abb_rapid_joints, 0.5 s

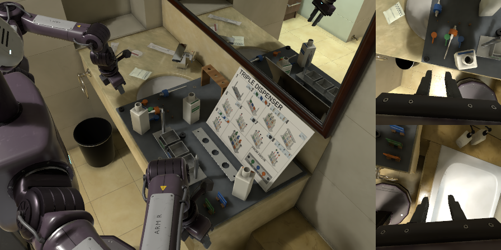R joints 140 73 -139 140 -84 -10 -48, 360 -323 254, 24 -20 -95, 31 -91 27, 40. L joints 127 79 -131 124 -80 -15 -42, 415 382 226, 23 19 -95, 11 -98 -17, 27. Torso joints 786. Base. Camera 147 -609 1080, 35 58 -73, 86 -50 1
T_ROB_R: MoveAbsJ [140.1,73.0,-138.9,140.5,-83.8,-9.6,-47.6], vmax, fine, tool0;
T_ROB_R: g_MoveTo 39.9;
T_ROB_L: MoveAbsJ [126.7,78.9,-131.2,124.0,-79.7,-15.0,-42.5], vmax, fine, tool0;
T_ROB_L: g_MoveTo 26.8;
Set_torso [786.2];
Set_base [0.0,0.0,0.0];

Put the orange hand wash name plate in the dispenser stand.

T_ROB_R: MoveAbsJ [139.4,71.4,-138.6,139.9,-83.0,-9.1,-46.9], vmax, fine, tool0;
T_ROB_L: MoveAbsJ [126.3,78.7,-131.4,122.9,-79.0,-14.8,-43.3], vmax, fine, tool0;
Set_base [38.0,34.4,-0.1];
